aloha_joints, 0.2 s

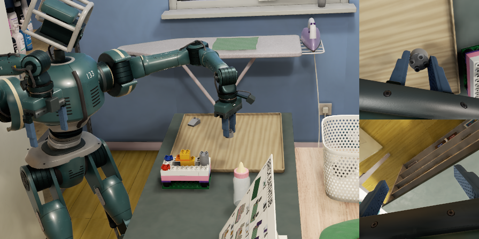R joints -31 139 50 93 130 -93 18, 433 -250 326, 1 0 -100, -35 94 -1, 110. L joints 106 67 -105 93 -84 89 39, 465 400 122, 0 1 -100, 25 -97 -1, 31. Torso joints 369. Base. Camera 1776 -779 945, -74 54 -40, 62 78 -7
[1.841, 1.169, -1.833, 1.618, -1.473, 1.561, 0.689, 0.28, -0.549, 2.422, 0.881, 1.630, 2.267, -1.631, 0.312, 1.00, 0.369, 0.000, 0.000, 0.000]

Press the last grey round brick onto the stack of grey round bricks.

[1.868, 1.031, -1.831, 1.631, -1.416, 1.559, 0.729, 0.16, -0.548, 2.422, 0.883, 1.626, 2.269, -1.635, 0.310, 1.00, 0.367, 0.000, 0.000, 0.000]
